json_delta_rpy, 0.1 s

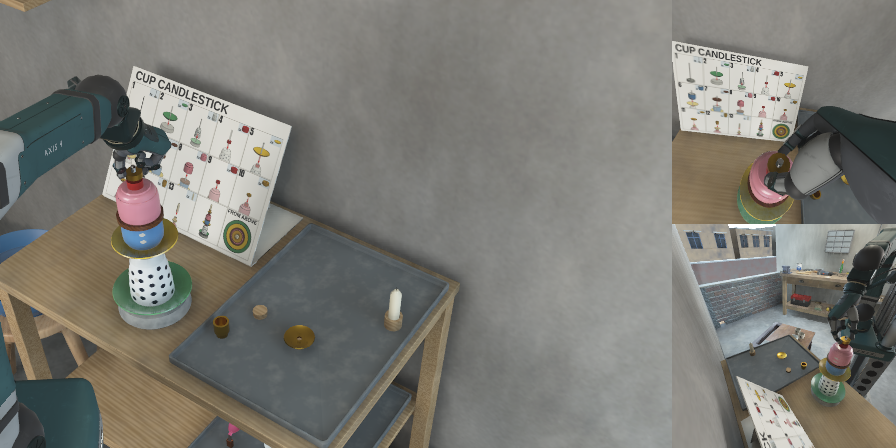R 197 467 321, -40 23 -89, 83 51 -24, 14, tips 15 27 124, 15 68 125, 6 44 66. Base. Camera 422 -650 1121, 8 76 -64, 100 -9 3

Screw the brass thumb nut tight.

{"arm": {"position": {"x": -0.1, "y": 0.4, "z": -0.3}, "rotation": {"roll": -1.5, "pitch": -0.8, "yaw": 2.2}, "grip": 0.18, "thumb": {"thumb_x": 0.5, "thumb_y": -2.5, "thumb_z": 0.0}, "index": {"index_x": -0.5, "index_y": 2.1, "index_z": 0.1}}}
